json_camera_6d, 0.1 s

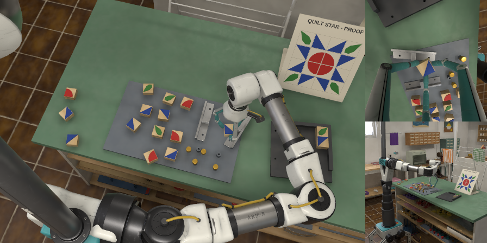R 167 28 1358, -1 41 91, -85 48 -22, 41, tips 0 -28 199, 21 12 199, -24 13 199. Base. Camera 1333, 0 -41 -91
{"arm": {"position": [0.167, 0.028, 1.358], "rotation": [0.529, 0.774, -0.348, -0.849, 0.479, -0.224], "gripper": 0.041, "thumb": [0.000, -0.028, 0.199], "index": [0.021, 0.012, 0.199], "middle": [-0.024, 0.013, 0.199]}, "base": [0.000, 0.000, 0.000]}

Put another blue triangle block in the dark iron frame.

{"arm": {"position": [0.241, 0.044, 1.351], "rotation": [0.507, 0.787, -0.352, -0.862, 0.462, -0.208], "gripper": 0.025, "thumb": [0.000, -0.022, 0.198], "index": [0.020, 0.010, 0.198], "middle": [-0.018, 0.006, 0.197]}, "base": [0.000, 0.000, 0.000]}
